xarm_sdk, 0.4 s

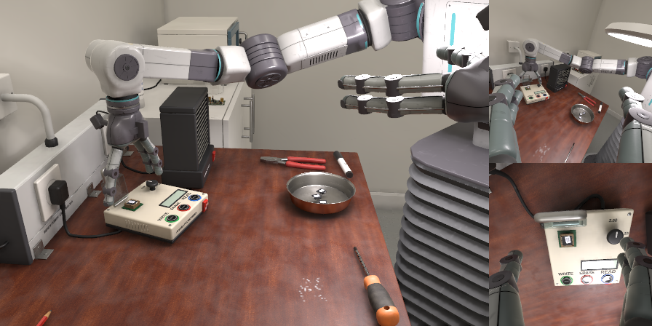R 719 -411 97, 0 0 -100, -89 -45 0, 126, tips 0 -74 146, 12 73 147, -12 73 147. L 588 69 384, -19 -98 -7, -97 17 20, 126, tips 0 75 145, 12 -74 147, -12 -74 147. Camera 1053 354 508, -57 -71 -42, -78 63 -1
right.set_servo_cartesian([719.1, -411.4, 97.5, -179.9, 0.1, -63.1])
right.set_gripper_position(850)
right.move_thumb(0.0, -74.5, 146.0)
right.move_index(11.5, 72.9, 147.1)
right.move_middle(-11.5, 72.9, 147.1)
left.set_servo_cartesian([588.2, 69.1, 384.1, 109.8, -77.9, -30.3])
left.set_gripper_position(850)
left.move_thumb(0.0, 75.2, 145.4)
left.move_index(11.5, -74.1, 146.5)
left.move_middle(-11.5, -74.1, 146.5)

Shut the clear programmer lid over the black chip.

right.set_servo_cartesian([745.6, -414.9, 132.8, -179.7, -15.9, -62.7])
right.set_gripper_position(683)
right.move_thumb(0.0, -59.3, 145.8)
right.move_index(11.5, 57.1, 147.2)
right.move_middle(-11.5, 56.0, 147.1)
left.set_servo_cartesian([588.4, 68.9, 383.9, 109.9, -77.9, -30.4])
